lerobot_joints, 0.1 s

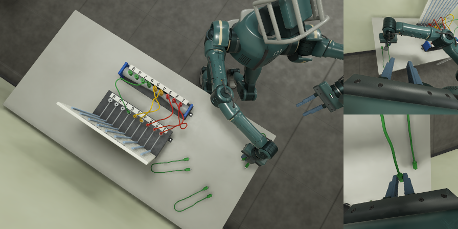R joints 103 -2 -101 44 -88 88 -98, 625 -31 73, 23 -14 -96, 60 80 3, 15. L joints 134 58 -88 113 -58 64 9, 403 117 327, 45 -64 -62, -82 -58 0, 34. Torso joints 196. Base. Camera 566 -411 1187, -13 -1 -99, -5 100 0
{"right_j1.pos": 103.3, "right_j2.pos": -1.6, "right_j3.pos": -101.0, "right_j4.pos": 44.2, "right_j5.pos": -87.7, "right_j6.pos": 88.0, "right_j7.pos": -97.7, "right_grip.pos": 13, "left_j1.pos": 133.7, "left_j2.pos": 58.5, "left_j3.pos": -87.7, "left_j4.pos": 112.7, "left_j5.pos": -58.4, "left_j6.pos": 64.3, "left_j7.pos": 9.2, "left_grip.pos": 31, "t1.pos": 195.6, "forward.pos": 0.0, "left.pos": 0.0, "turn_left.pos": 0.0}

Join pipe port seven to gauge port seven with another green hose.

{"right_j1.pos": 105.3, "right_j2.pos": -2.2, "right_j3.pos": -95.2, "right_j4.pos": 36.0, "right_j5.pos": -79.7, "right_j6.pos": 96.5, "right_j7.pos": -97.6, "right_grip.pos": 0, "left_j1.pos": 133.7, "left_j2.pos": 58.5, "left_j3.pos": -87.7, "left_j4.pos": 112.7, "left_j5.pos": -58.5, "left_j6.pos": 64.3, "left_j7.pos": 9.2, "left_grip.pos": 31, "t1.pos": 195.6, "forward.pos": -0.1, "left.pos": -0.1, "turn_left.pos": 0.0}
